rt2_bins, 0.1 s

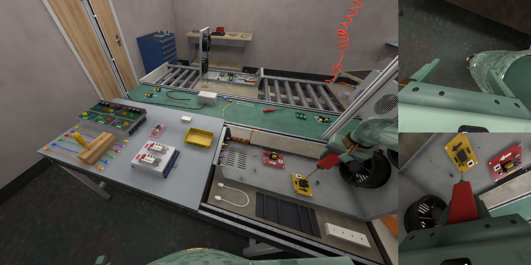R 426 -577 992, 18 -14 -97, 64 77 0, 42. L 112 324 674, 36 -11 -93, -26 -97 1, 110. Base. Head -2 45. Camera 120 -5 1471, 71 -2 -71, -3 -100 0

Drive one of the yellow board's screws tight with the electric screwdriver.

0 126 132 139 128 128 133 252 128 128 128 128 128 128 0 128 128 128 128 128
